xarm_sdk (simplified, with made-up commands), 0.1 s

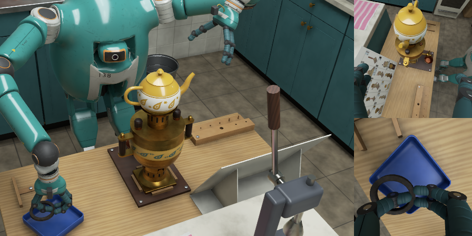R 585 -372 62, 1 0 -100, 27 96 1, 2, tips 0 -11 129, 12 8 130, -12 8 130. L 484 185 470, 9 -54 -83, -99 -16 0, 126, tips 0 88 138, 12 -87 138, -12 -87 139. Base. Camera 1564 -532 1163, -69 40 -60, 45 89 7
right.set_servo_cartesian([584.7, -372.2, 62.5, 179.7, 0.6, 164.6])
right.set_gripper_position(12)
right.move_thumb(0.0, -10.8, 128.8)
right.move_index(11.5, 8.1, 129.7)
right.move_middle(-11.5, 8.1, 130.3)
left.set_servo_cartesian([484.0, 185.0, 469.9, -179.9, -33.4, -80.6])
left.set_gripper_position(850)
left.move_thumb(0.0, 88.1, 137.7)
left.move_index(11.5, -87.4, 138.2)
left.move_middle(-11.5, -86.7, 138.8)
base.move(0.0, 0.0, 0.0)

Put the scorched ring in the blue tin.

right.set_servo_cartesian([584.0, -371.4, 60.5, 179.6, 0.6, 164.6])
right.set_gripper_position(0)
right.move_thumb(0.0, -5.8, 126.8)
right.move_index(11.5, 5.1, 128.0)
right.move_middle(-11.5, 2.1, 127.3)
left.set_servo_cartesian([484.3, 184.8, 469.5, -180.0, -33.4, -80.5])
left.move_thumb(0.0, 88.3, 137.5)
left.move_index(11.5, -87.1, 138.4)
left.move_middle(-11.5, -86.8, 138.7)
base.move(-0.2, 0.1, 0.0)
